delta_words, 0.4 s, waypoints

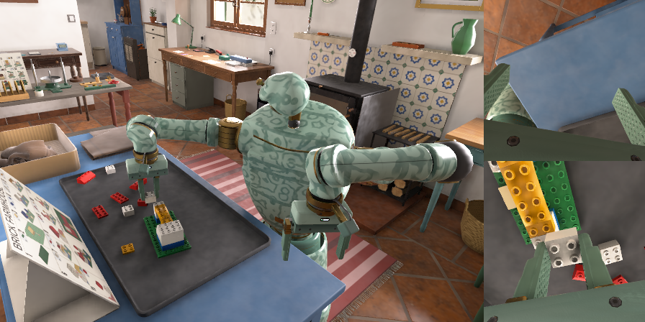R -260 553 821, -1 100 -1, -91 -2 -41, 30. L 172 482 516, -1 100 -1, -100 -1 -9, 110. Base. Camera 664, 2 46 89, 100 -4 0

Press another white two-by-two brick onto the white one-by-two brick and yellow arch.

R right 27 down 7 away 5 tipaway 1 ccw 3 tipright 1 close 30 L right 0 B500500500
